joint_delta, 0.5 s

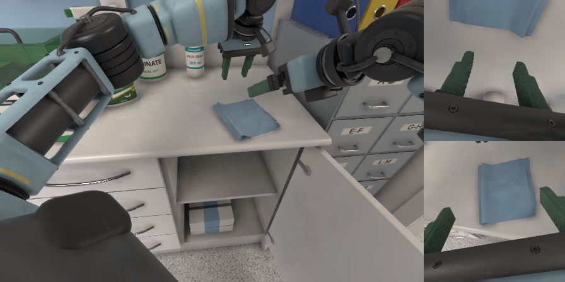R joints 129 4 -75 78 -99 53 13, 592 185 1026, 35 72 -59, 90 -44 0, 110. L joints 138 33 -88 60 75 -101 80, 685 350 982, 19 28 -94, -83 55 -1, 51. Torso joints 296. Head 39 41. Camera 213 53 1205, 59 47 -66, 63 -78 0

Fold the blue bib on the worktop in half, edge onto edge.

L438371498277462594423468 E499500
